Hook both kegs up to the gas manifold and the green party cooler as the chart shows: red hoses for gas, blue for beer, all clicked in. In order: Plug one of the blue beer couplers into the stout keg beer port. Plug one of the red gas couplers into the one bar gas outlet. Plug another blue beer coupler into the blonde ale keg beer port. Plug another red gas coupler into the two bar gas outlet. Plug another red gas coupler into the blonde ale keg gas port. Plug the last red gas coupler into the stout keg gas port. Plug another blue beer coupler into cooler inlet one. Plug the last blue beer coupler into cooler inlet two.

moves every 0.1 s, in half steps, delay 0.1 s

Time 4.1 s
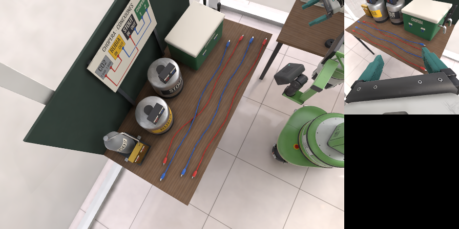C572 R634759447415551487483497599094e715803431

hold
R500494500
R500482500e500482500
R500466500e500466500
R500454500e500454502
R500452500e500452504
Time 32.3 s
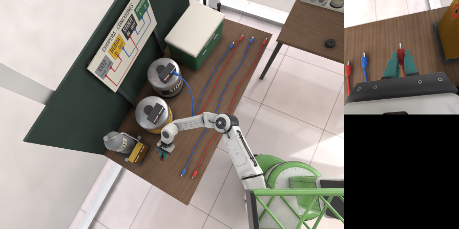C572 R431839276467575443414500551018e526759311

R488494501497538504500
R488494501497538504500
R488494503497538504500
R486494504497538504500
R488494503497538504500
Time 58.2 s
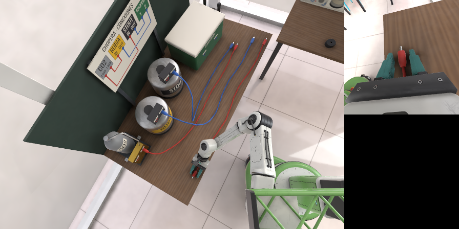C572 R479856251460560431414500550039e565770312

hold
hold
hold
hold
hold
hold
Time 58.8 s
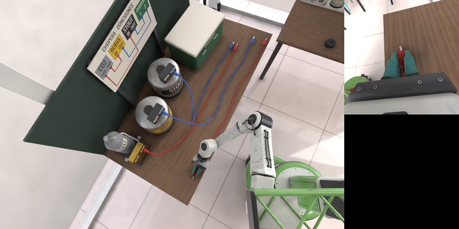C572 R479856251460560431414500550018e565770312

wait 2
R500492502
R500474504
R505444509
R504424514498504500500
R486426516498514500500
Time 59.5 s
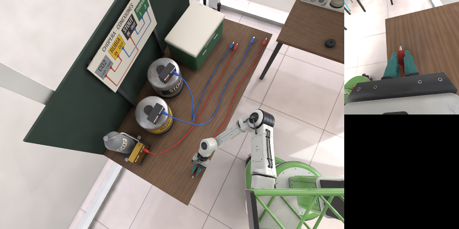C572 R479849252459561432414500551018e566765313

R465442512500524500500
R451466510500532500500
R443486509500538500500
R440496507500540502500
R440496505500538502500
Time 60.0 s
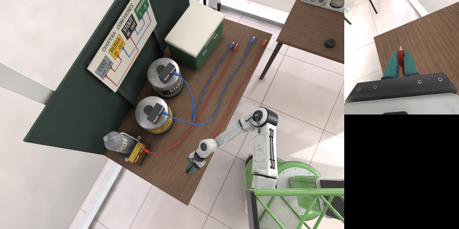C572 R468838255443560444430500572018e568758314

R440496507500538500500
R440496507500538500500
R443496509500538500500
R442496507500538500500e466530498
R442496507500540502500e461534497
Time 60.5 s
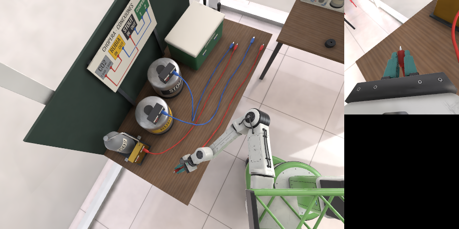C572 R452837258427560467459501591018e561763314

R445498509500540502500e453532496
R443496509502538500500e443532493
R439496509502538500500e437532492
R437496514500538500500e432530488
R433496516500540500500e427534483
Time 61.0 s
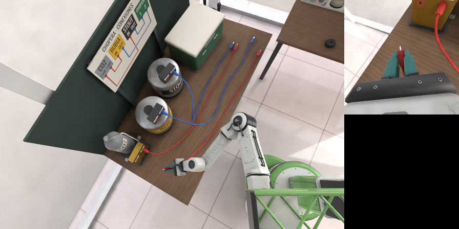C572 R436836260420560494493500600018e547771312

R429496517500540500500e421532477
R426496519502538500500
R422496524502538500500
R420496524500538500500
R424496523500536502500
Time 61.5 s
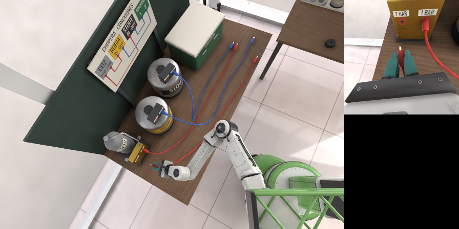C572 R417836265423560522528500596018e526778306

R430496523502532502500
R448496518502524500500
R467498510500514500500
R485498506
R494500501500502500500
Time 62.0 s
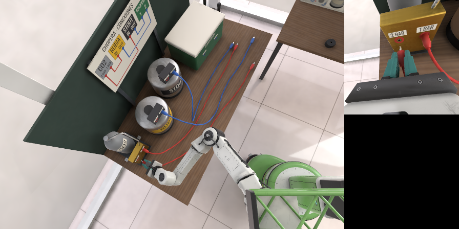C572 R403835270430560539548500587018e510781298

hold
hold
hold
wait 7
R495498505
R489498507
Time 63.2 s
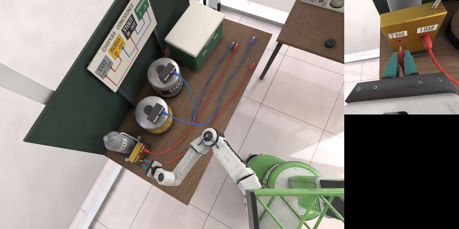C572 R402835270430560539549500587018e509782297

R485498508
R485500506
R485500508
R485498508
R483498510
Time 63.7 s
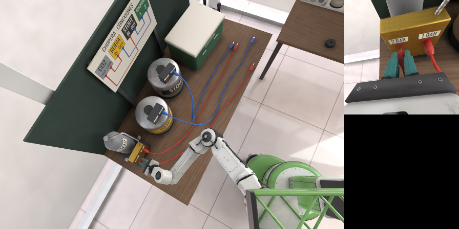C572 R398835272430560539549500587018e507781296

R483498510
R481498512
R479498513
R479498513
R483498510
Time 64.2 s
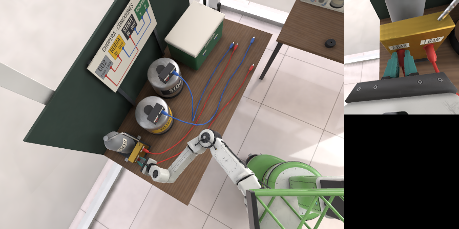C572 R395835274431561539549500587018e505780295

hold
R487498508
R494496503
R504496500
R504496500
R504496500502500502500
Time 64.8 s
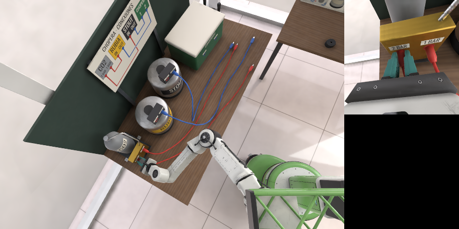C572 R395835274430560539549500587018e505780296

hold
hold
R504496500500500502521
hold
hold
hold
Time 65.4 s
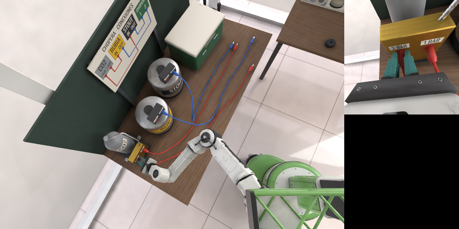C572 R395835274430560538548501588018e506781296

hold
hold
hold
hold
R504496498
R509488493
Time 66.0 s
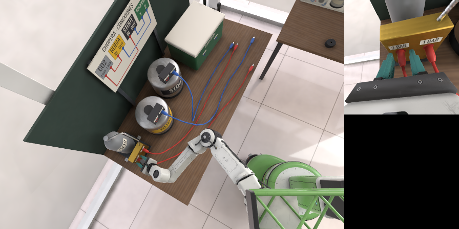C572 R396835274430560539549500587039e506781296

R523470487
R538452481
R547434474
R553424469
R555416469502500500500
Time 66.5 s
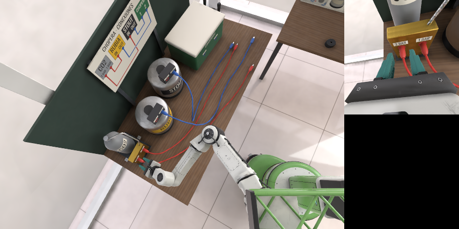C572 R404823269429559539549501587039e509777299

R553414469
R551410472
R551412472500500502500
R553412471
R553410469502502502500
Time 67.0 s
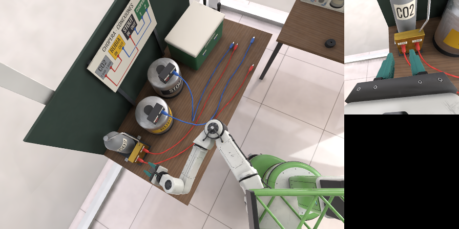C572 R419800261429558539548501588039e513766304

R549414470
R543424473
R536438480
R525458487
R513478492
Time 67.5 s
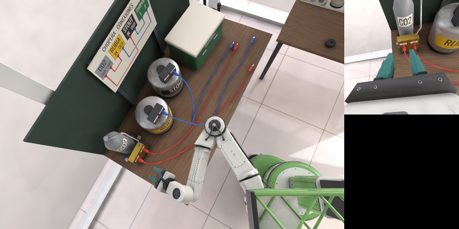C572 R430780255429558540549500587039e513756306

R504490498
hold
hold
hold
B499499499
B496495493
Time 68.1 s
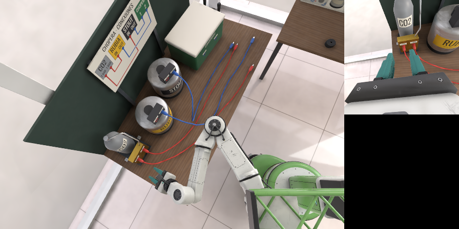C572 R431779254429558540549500587039e512754306

B492489485
B487483477
B482478469
B479473463
B476469458
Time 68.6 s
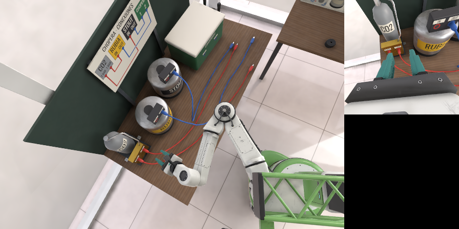C572 R442779280433558546556500583039e524754321

B472466452
B470463448
B469462447
R500500498 B468461446
B468461446
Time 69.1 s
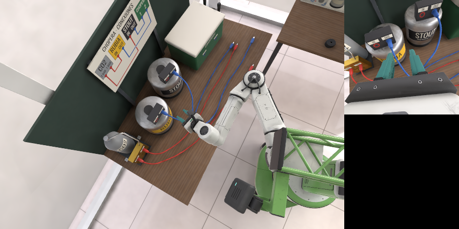C572 R473779335443558558571500570039e561754359

B469463448
B472465451
B474468455
B477471460
B481475467
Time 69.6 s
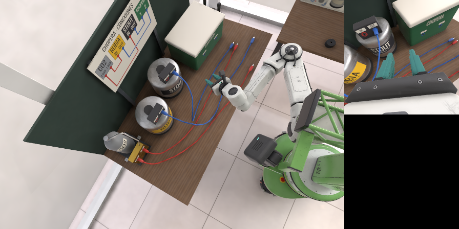C572 R514779383454558568583500556039e605754390

B485481474
B490487481
B494492490
hold
hold
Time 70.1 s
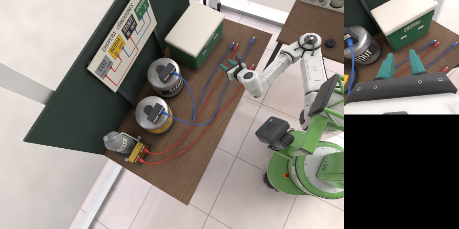C572 R532779399459558571587500550039e628754401

hold
hold
hold
R503508508500504500487
R506518519500508500500
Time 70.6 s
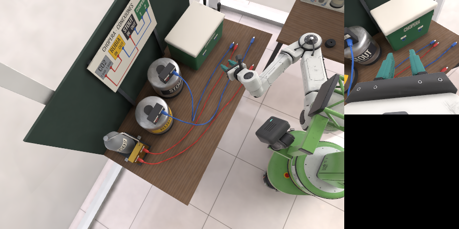C572 R532779399460558571587500549039e628754401

R513536537500516500500
R518550552502524502500
R524564564502530502500
R527570571502534500500
R527572573502536500500
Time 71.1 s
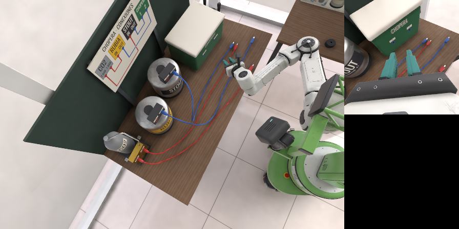C572 R536792412475557578595500531026e629761401

R527572571502536500500
R527572571502534500500
R527572571502534500500
R527574571502534500500
R527572571502534500500
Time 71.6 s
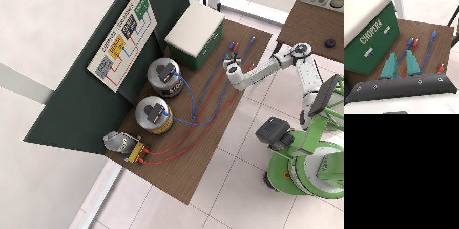C572 R543811432502556583600500498026e626772399

R527572569502534500500
R528572567502534502500
R526572567502534502500
R526570567502534500500
R524566562502532500500
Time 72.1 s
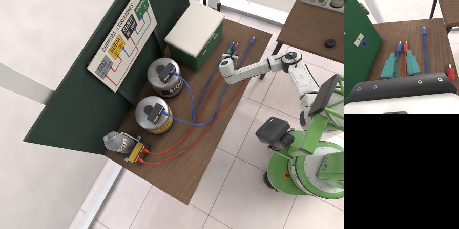C572 R550831451528554579594500467026e618782396

R521558554502528500500
R513540539500520500500
R507524523500510500500
R501510510500504500500
hold
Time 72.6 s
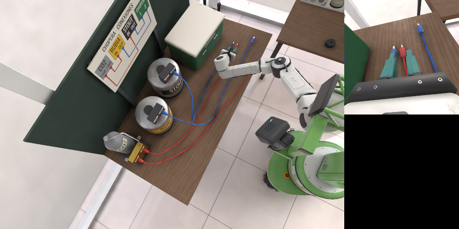C572 R555843462543553573586500449026e606788392

hold
R500498500
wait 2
R502498500
R504498502
R504500503
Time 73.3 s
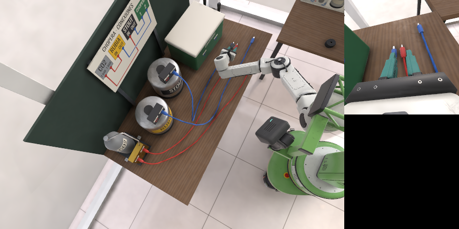C572 R554843462543553573586500449026e606788392

R502500502
Re500496502
hold
R500500502
R505506507
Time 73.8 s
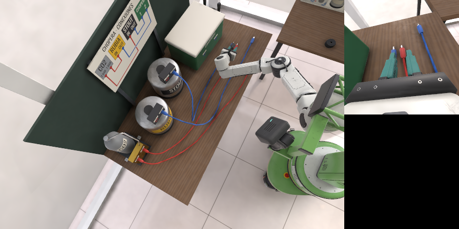C572 R555843462543553573586500449026e606787392

R510514517
R518528530500498502500
R523538540
R522542536500498500500
R515542524
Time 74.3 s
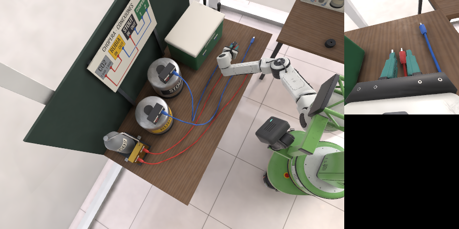C572 R559849468543553573586500449026e606789391

R508534515500498500500
R505524507
R502512502
hold
hold
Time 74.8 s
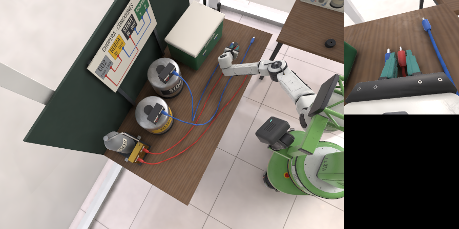C572 R561857472542553574587500450026e604793389

R500502500500500500475
hold
hold
hold
hold
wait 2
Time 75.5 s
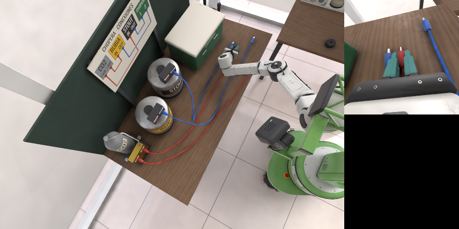C572 R561856472542553574587500450017e603793389

hold
R500488498
R497470494e516480512
R495440491e525466519
R492418487500498500500
R488398487500490500500
R488390487500480500500
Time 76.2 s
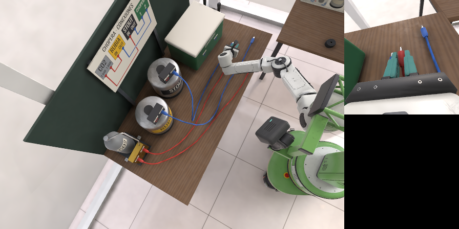C572 R560848471542553574587500451017e608787393

R488386487500472500500e568438526
R484388488500466500500e569432522
R480390484500462500500
R473396475500460500500
R462408454500462500500
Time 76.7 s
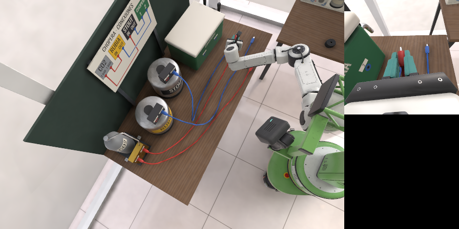C572 R556819467523553581596500473017e625771399

R450422436500464500500
R442444420500470500500
R437464413500474500500e487478506
R432476408500478500500
R434480407500480500500
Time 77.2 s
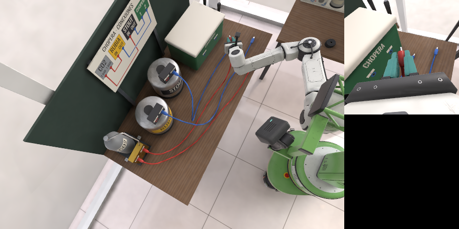C572 R542798448494553584600500507017e630761400

R434482405500480500500
R434482405500480500500
R434482405500480500500
R434484405500480500500
R434484405500480500500
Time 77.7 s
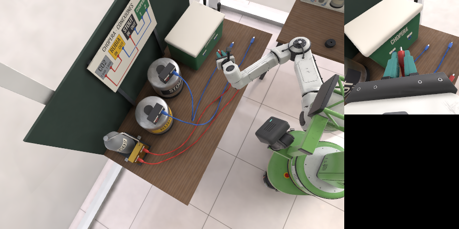C572 R525793423478553582597500525017e618761401

R434484405500480500500
R434482405500480500500e428492491
R434482403498480500500e424486487
R434482403498480500500
R436484405500480500500
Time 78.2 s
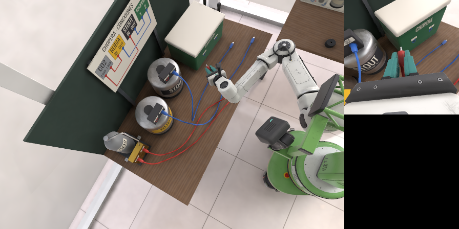C572 R507789397463553577590500543017e599759399

R436482405500480500500
R436482403500480500500
R436482403500480500500
R436482405500480502500
R434482405500480502500
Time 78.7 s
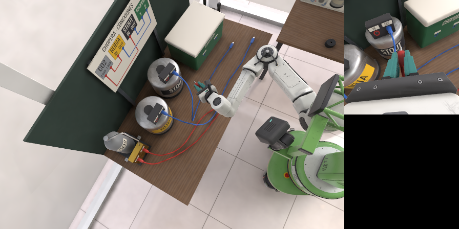C572 R490785371450553569581500559017e578757392

R434482403500480500500
R434486403500480500500
R432494406498480500500e433486450
R429506410500480500500
R425516414500480500500
